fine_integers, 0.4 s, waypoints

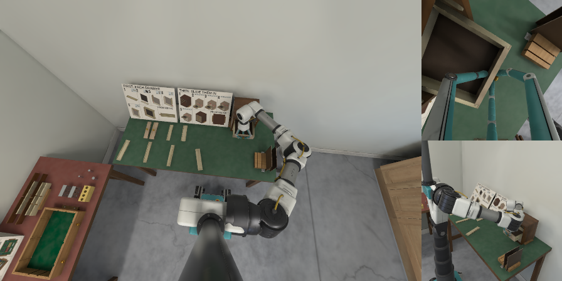R 559 -186 109, -6 -16 -98, -100 2 5, 19, tips 0 -17 198, 15 6 198, -12 6 200. Base. Camera 37 -1 1181, 39 5 -92, 12 -99 0
55884,-18552,10861,20914,-21276,1142,1851,0,-1718,19821,1527,626,19787,-1157,650,19990,0,0,0

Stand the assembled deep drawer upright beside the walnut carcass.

55455,-18201,14625,22248,-20264,2114,1436,0,-1503,19720,1426,569,19738,-1016,610,19908,-5,86,1
